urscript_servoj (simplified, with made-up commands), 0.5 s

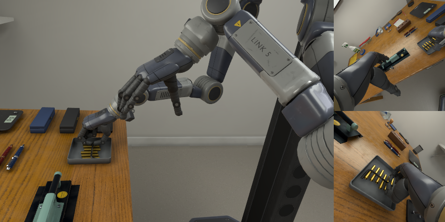R joints -14 19 -6 70 -15 -47 21, 582 -74 14, 14 -3 -99, 99 8 14, 0, tips 18 36 106, 19 56 108, 7 45 62, -10 43 56, -22 42 51. L joints 60 59 -73 126 42 -97 47, 432 201 270, 0 0 -100, -100 0 0, 96, tips 15 12 123, 21 -106 124, 4 -106 125, -13 -107 122, -28 -104 102. Torso joints 639. Camera 509 690 486, -20 -90 -40, -98 18 10
right: servoj([-0.2417, 0.3313, -0.1044, 1.2249, -0.2643, -0.8152, 0.3641])
right: rq_move(255)
right: set_thumb([0.018, 0.036, 0.106])
right: set_index([0.019, 0.056, 0.108])
right: set_middle([0.007, 0.045, 0.062])
right: set_ring([-0.010, 0.043, 0.056])
right: set_little([-0.022, 0.042, 0.051])
left: servoj([1.0413, 1.0353, -1.2730, 2.2019, 0.7283, -1.6907, 0.8166])
left: rq_move(0)
left: set_thumb([0.015, 0.012, 0.123])
left: set_index([0.021, -0.106, 0.124])
left: set_middle([0.004, -0.106, 0.125])
left: set_ring([-0.013, -0.107, 0.122])
left: set_little([-0.028, -0.104, 0.102])
set_torso([0.639])

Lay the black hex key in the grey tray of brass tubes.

right: rq_move(243)
right: set_thumb([0.018, 0.032, 0.107])
right: set_index([0.018, 0.061, 0.108])
right: set_middle([0.006, 0.043, 0.073])
right: set_ring([-0.010, 0.042, 0.064])
right: set_little([-0.022, 0.040, 0.057])
